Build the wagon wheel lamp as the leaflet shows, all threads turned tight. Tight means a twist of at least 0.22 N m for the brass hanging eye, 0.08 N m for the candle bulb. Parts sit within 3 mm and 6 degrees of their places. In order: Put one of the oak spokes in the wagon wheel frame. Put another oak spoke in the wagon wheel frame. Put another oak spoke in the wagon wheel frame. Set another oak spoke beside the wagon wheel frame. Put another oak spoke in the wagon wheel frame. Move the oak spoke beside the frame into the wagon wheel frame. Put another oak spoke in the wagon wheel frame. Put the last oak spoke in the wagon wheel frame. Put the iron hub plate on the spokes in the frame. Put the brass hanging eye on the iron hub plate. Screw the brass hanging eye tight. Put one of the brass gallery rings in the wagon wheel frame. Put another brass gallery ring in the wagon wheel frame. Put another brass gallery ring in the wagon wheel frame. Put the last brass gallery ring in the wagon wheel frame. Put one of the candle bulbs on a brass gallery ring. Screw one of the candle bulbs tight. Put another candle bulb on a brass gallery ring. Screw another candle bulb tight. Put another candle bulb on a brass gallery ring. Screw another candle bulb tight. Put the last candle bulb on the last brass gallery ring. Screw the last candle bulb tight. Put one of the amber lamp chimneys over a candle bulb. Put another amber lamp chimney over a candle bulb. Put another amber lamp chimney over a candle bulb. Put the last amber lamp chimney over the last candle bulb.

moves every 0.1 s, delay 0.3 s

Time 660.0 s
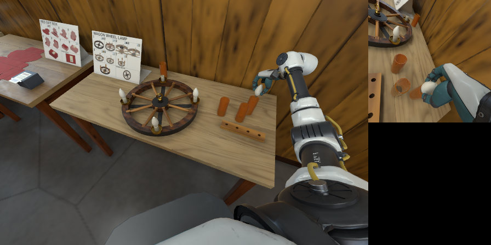C552 R601627398500600500457500590027t516523624i524566626m506565625r489543556l478542550e595591301

B545516521
R499499500 B547518522
B548518523
B549518524
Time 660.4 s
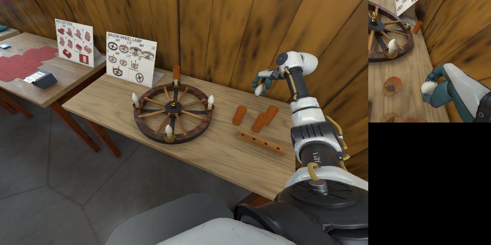C552 R601627398500600500457500590027t516523624i524566626m506565625r489543556l478542550e595591301

B549518523
B549518523
B550518523
B549518523
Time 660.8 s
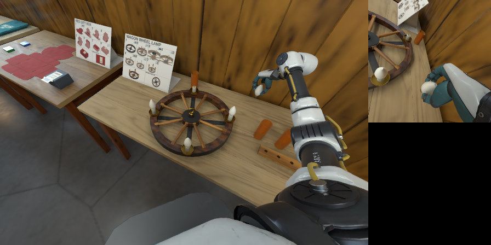C552 R602627398500600500457500590027t516523624i524566626m506565625r489543556l478542550e595591300

B547518522
Rt500512497m500496499 B546517522
B543516521
B541515520
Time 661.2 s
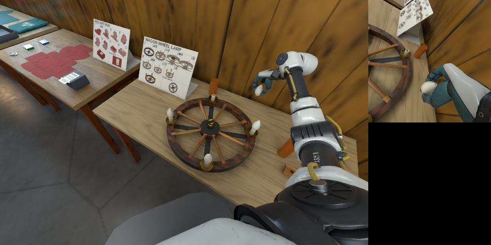C552 R602627398500600500457500590027t516523624i524566626m506565625r489543556l478542550e597591297

B538514518
B534512516
B531511514
B527510513
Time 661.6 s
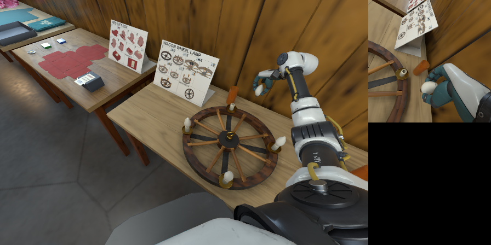C552 R602627398500600500457500590027t515524624i524566626m506566625r489543556l478542550e597590297

B522508511
B517506508
B513504505
B508503504
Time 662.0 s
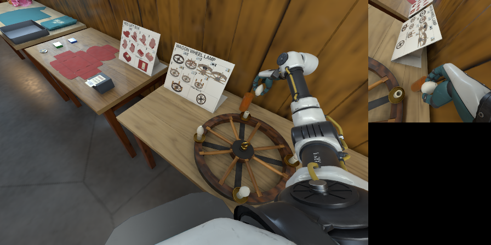C552 R602627398500600500457500590027t515524624i524566626m506566625r489543556l478542550e596590299

hold
hold
hold
hold
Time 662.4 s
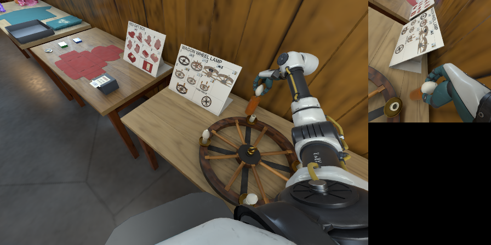C552 R602627397500600500457500590027t515524624i524566626m506566625r489543556l478542550e596590299

hold
Rt502512498i499492498
hold
hold
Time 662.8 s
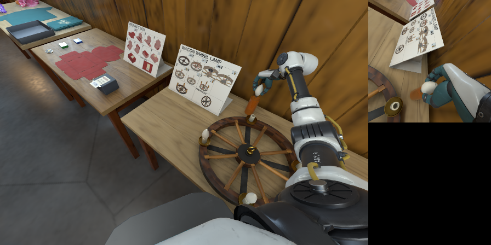C552 R602627398500600500457500590027t515524624i524566626m506566625r489543556l478542550e595591301

hold
R499506490500491500500
R498514481500482500500
R498520475500473500500
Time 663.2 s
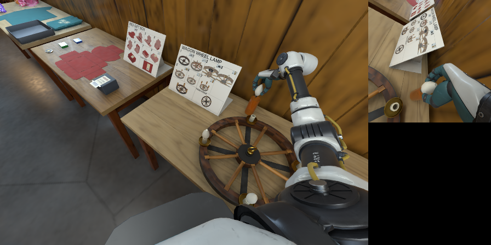C552 R602627398500600500457500590027t515523624i524566626m506565625r489543556l478542550e595591300

R499520475501469500500
R498521475500467500500
R497520476500469500500
R496518477500474500500
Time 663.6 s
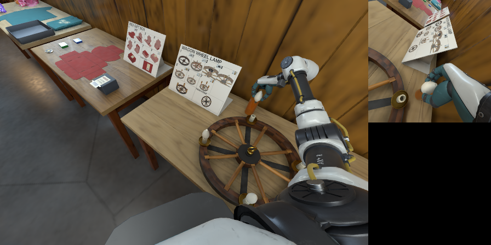C552 R601633391500600500434500576027t515523624i524566626m506565625r489543556l478542550e597590298

R498514480500480500500
R499508486500488500500
hold
hold
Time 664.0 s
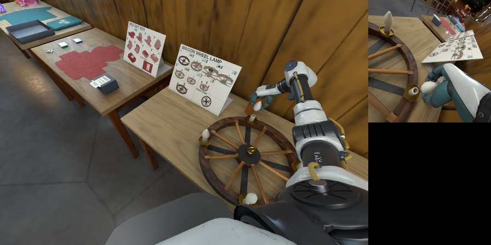C552 R601643382500600500409500542027t515523624i524566626m506565625r489543556l478542550e595590300

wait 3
R498497498
R498497497
R498498497
hold
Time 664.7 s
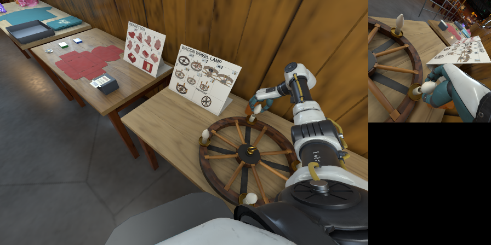C552 R601644381500600500407500538027t515523624i524566626m506565625r489543556l478542550e595590301

hold
hold
R498500498499500500500
R498502498
R498503498499500500500
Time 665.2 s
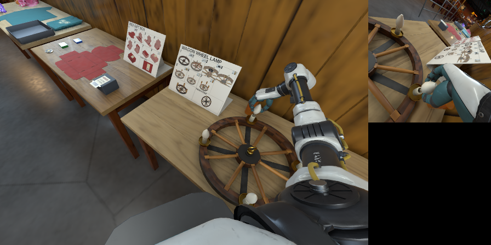C552 R601644381500600500408500538027t515523624i524566626m506565625r489543556l478542550e595590300

R499503498
R499503498
R499504497
R499504497
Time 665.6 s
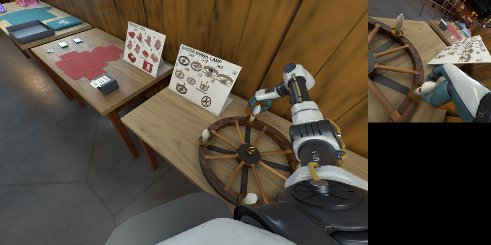C552 R600645381500600499408500538027t515523624i524566626m506565625r489543556l478542550e593590302

R499503498
R499498498
R499497497
hold
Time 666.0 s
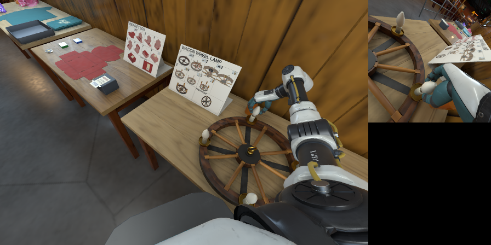C552 R600648381500600499408500538027t515524624i524566626m506566625r489543556l478542550e593590303

hold
hold
hold
R499497498500502500500
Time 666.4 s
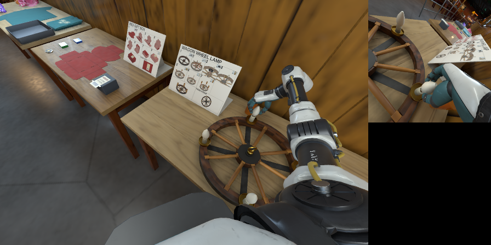C552 R600648381500600498408500538027t515524624i524566626m506566625r489543556l478542550e593590302

R500498498500509500500t502514497i499490497m500495499
R500498498500518499500t503515497
R500498497500529499500
R500498497500537499500i498490497m500494498
R500498498501540500500
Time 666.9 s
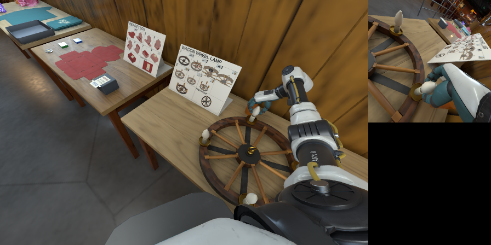C552 R601648381500600498411501545027t515524624i524566626m506566626r489543556l478542550e597592297

R499498498501539500500t502513497
R499498498500538500500
R498498498500538499500
R498498499500538499500
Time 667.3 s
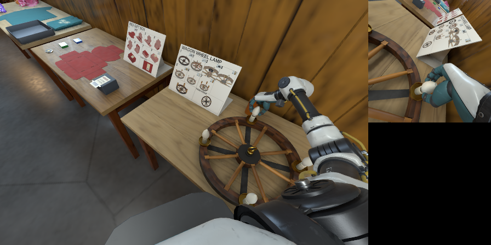C552 R601648381500600498443501582027t516525624i525566626m506566626r489543556l478542550e608592282

R499498498500540499500
R499498498500543499500
R499498499500549499500
R499498499500555499500
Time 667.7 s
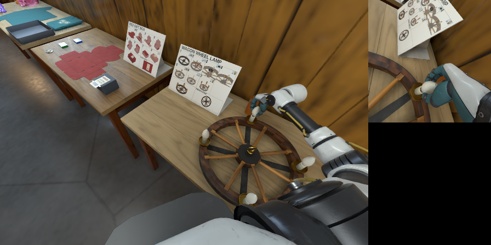C552 R600648381500600498484502599027t515524624i525566626m506566626r489543556l478542550e609594277

R499498499500558499500
R499498499500558498500
R499498499499559498500
R499498499499558498500
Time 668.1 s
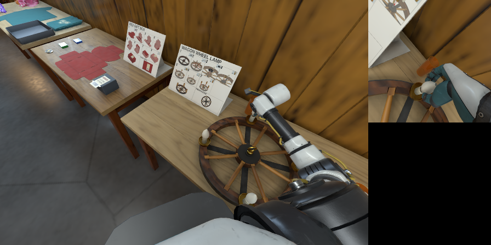C552 R601648381499600499547502588027t516524624i525566626m506566626r489543556l478542550e598608279

R499498499499556499500
R499498498499553499500
R499498498499544499500
R498498499499536499500
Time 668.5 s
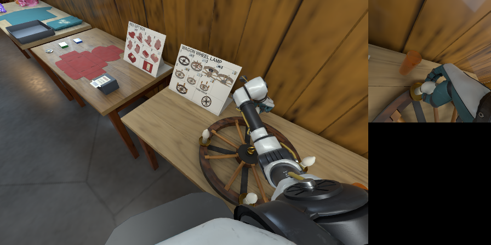C552 R601648381499600499596501528027t516524625i524566625m506565626r489543556l478542550e575614294

R499498499499531499500
R499498499500527499500
R499497498500518499500
Rt504515496
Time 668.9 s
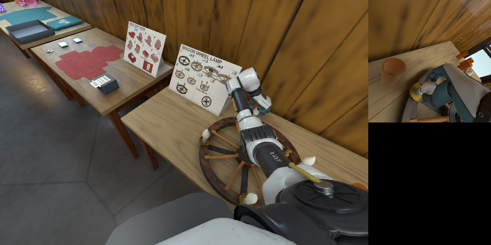C552 R602648380499600499594500466027t515523624i524565625m506565626r489543556l478542550e563603310

hold
hold
R499497499500497500500t502508499i499495499m500497499
R499497499500492500500t499500500i500499500m500500501
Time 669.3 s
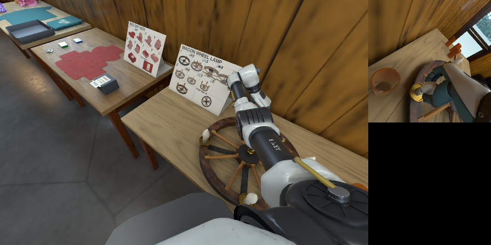C552 R602648380500600499582499443027t515524624i524565625m506565626r489543556l478542550e559593317

R499498499500483500500t499498500i500502500m500502500
R499498499500474500500t500496500i500504500m500504500
R499498498500468501500t500495500i500507500m500508499r500499502l500499501
R499497498500461501500t500498500m500507499r501496504l501498505
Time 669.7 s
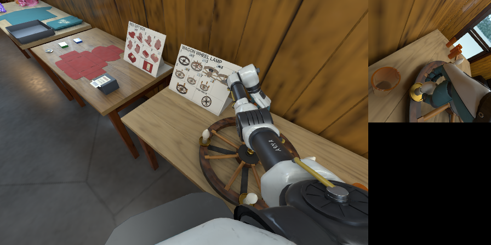C552 R601648380500600499586499449029t515522624i524566626m506566626r489543556l478542550e560598314

R499498499500453501500t500501500i499503500m500504499r500499505l500499504
R499498499501448501500m500500499r500499503l501498504
R499498499501446501500m500499500r500501505l500499504
R499497499501446501500l501499504
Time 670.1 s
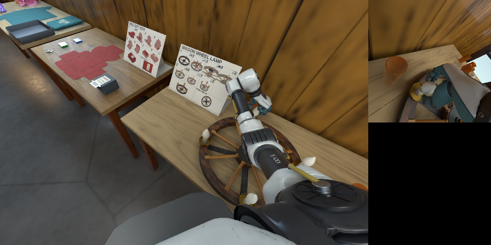C552 R601648380499600498599500486039t515518624i524572626m506573625r490542557l478541552e566608304

R498498499500446501500
R498498500500446501500r500500502l501500502
R498498500501446501500l500500501
R499497500501449502500r500499501
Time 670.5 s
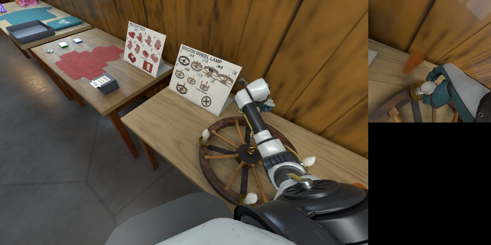C552 R601648381500600498577501564037t515520624i523573626m506573625r490541564l479539558e589613284

R499497499500453502500r500499501
R499497500500457502500
R500497500501460502500
R501497500501462501500
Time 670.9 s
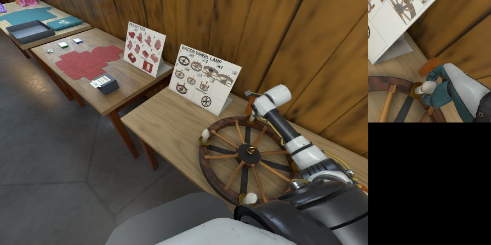C552 R600648381500600498516502599037t515520624i523573626m506573625r490541565l479539559e606599277

R501497500501463501500
R500498500500462501500
R499498500500461501500
R498498499500463501500
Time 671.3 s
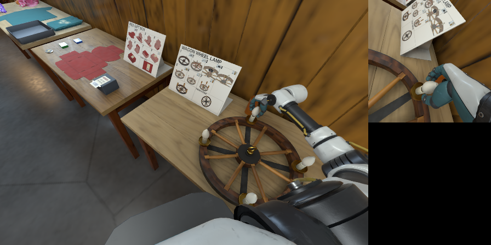C552 R600648380500600498461502592037t515520624i523573626m506573625r490540566l478539559e609592280

R498498499500469501500
R498498499500473500500
R499498498501475500500
R498498497501477500500
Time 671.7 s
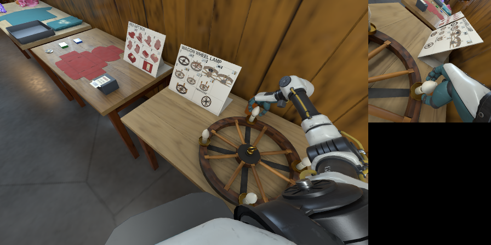C552 R601648381500600498425501566037t515520624i523573626m506573625r490540566l478539559e602593290

R498497497500486500500
hold
R499497497500499499500
R499498497
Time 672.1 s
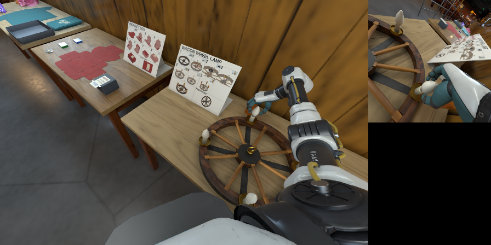C552 R600648381499600499406499533037t515520624i523573626m506573625r490540566l478539559e590588306

hold
Rt500501500i500498500m500499500
R499497498500502500500t500505500i500494500m500495500
R499497498500505500500
